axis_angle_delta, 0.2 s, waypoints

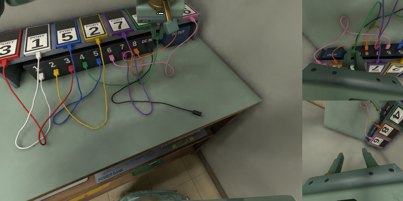R 579 -232 1192, 22 -14 -97, 57 82 0, 55. L 605 -43 967, 36 -1 -93, 3 100 0, 11. Base. Head -3 57. Camera 197 -3 1223, 54 -3 -84, -5 -100 0

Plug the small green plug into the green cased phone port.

right position: 0.0 0.0 0.0
left position: 2.4 0.3 -0.8; rotation: 0.02 -0.18 0.98 16.3; gripper: 0.0
base: 0.0 0.0 0.0
head: 0.1 -0.1
